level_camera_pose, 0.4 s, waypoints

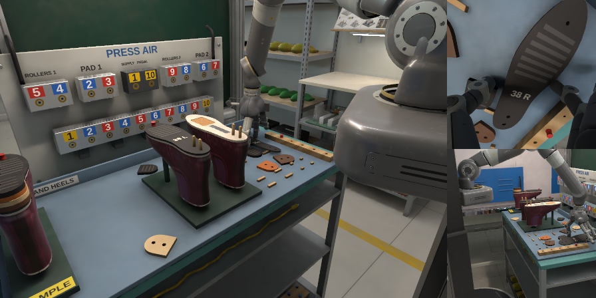R 100 444 1034, -1 100 0, 37 1 93, 95, tips 0 -57 176, 30 123 158, 0 61 178, -30 124 158. Base. Camera 479, -1 42 91, 100 2 0
R525611509499600500537501593095t500500500i500500500m500500500r500500500 B500500500

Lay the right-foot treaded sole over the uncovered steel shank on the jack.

R525611508500600499533501594078t500506500i500499501m500488500r500499501
